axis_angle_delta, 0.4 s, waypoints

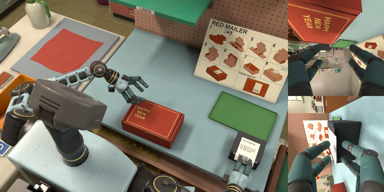R 453 -423 896, 97 -2 -24, -24 1 -97, 23, tips 19 -19 131, 19 20 131, -19 19 131, -19 -19 131. L 533 73 975, 22 -78 -59, 96 28 0, 57, tips 19 35 131, 19 -38 132, -19 -38 132, -19 37 131. Base. Camera -164 -336 2011, 53 30 -79, 46 -89 -3

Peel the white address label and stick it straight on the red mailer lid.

right position: 0.2 0.0 0.0; rotation: -0.34 0.77 -0.54 0.1; gripper: 2.3; thumb: 0.0 0.0 0.0; index: 0.0 0.0 0.0; middle: 0.0 0.1 0.1; ring: 0.0 0.0 0.0
left position: 0.0 -0.3 0.2; rotation: 1.00 0.03 0.01 1.7; gripper: 3.7; thumb: 0.0 -0.9 -0.1; index: 0.0 1.4 -0.2; middle: 0.0 1.3 -0.2; ring: 0.0 -1.4 -0.2
base: 0.0 0.0 0.0
